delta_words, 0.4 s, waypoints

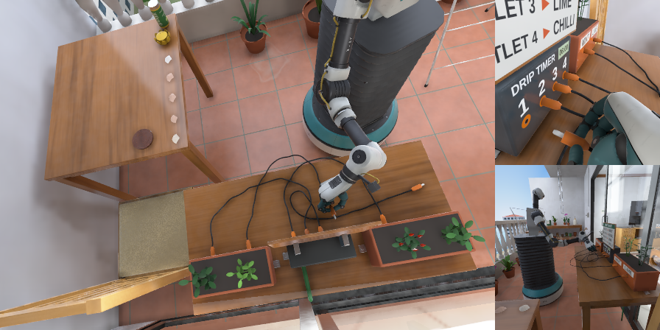R 128 973 157, 2 85 -53, -98 -10 -20, 1, tips 18 35 106, 18 58 108, 6 45 63, -10 42 56, -22 42 51. Base. Camera 1020, -16 93 33, 99 17 0

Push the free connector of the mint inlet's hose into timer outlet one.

R left 2 down 13 near 41 cw 2 close 1t504524483i506476482m500500500r500500500l501499501 B500500500
